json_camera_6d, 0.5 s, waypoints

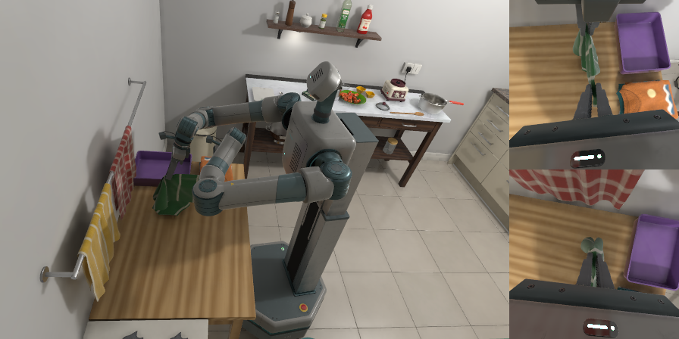R -374 26 1462, -42 75 51, -14 -60 79, 10. L -222 31 1489, -56 61 56, -11 -73 67, 11. Base. Camera 1238, 13 -75 -65
{"right": {"position": [-0.374, 0.026, 1.462], "rotation": [-0.897, -0.261, -0.356, -0.135, -0.604, 0.785], "gripper": 0.010}, "left": {"position": [-0.222, 0.031, 1.489], "rotation": [-0.821, -0.317, -0.475, -0.109, -0.730, 0.675], "gripper": 0.011}, "base": [0.000, 0.000, 0.000]}

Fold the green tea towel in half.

{"right": {"position": [-0.380, 0.089, 1.486], "rotation": [-0.893, -0.253, -0.372, -0.126, -0.653, 0.747], "gripper": 0.004}, "left": {"position": [-0.228, 0.093, 1.514], "rotation": [-0.831, -0.299, -0.469, -0.113, -0.735, 0.669], "gripper": 0.007}, "base": [0.000, 0.000, 0.000]}
